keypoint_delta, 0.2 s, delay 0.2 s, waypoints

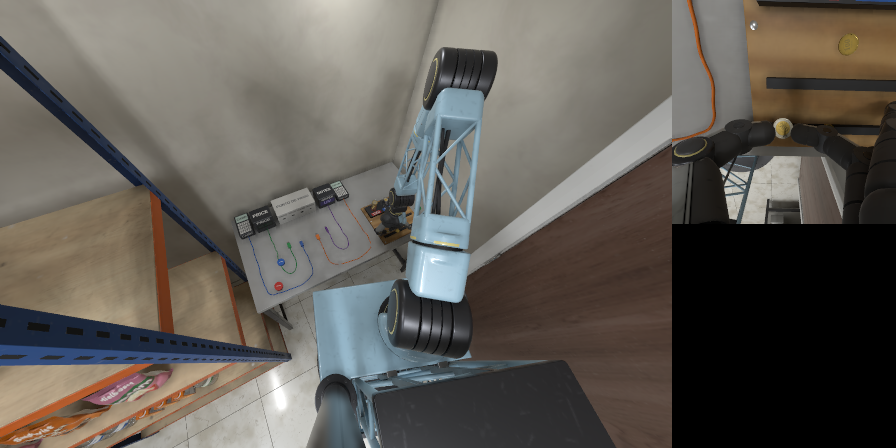R 262 988 562, 0 100 0, 91 0 42, 16, tips 0 -21 158, 30 115 165, 0 17 160, -30 113 166. Base. Camera 1828, 0 85 52, 100 0 0

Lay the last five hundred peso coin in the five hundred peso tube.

R502460561508500528484500508t500503499i500500500m500496498r500496503 B500500500
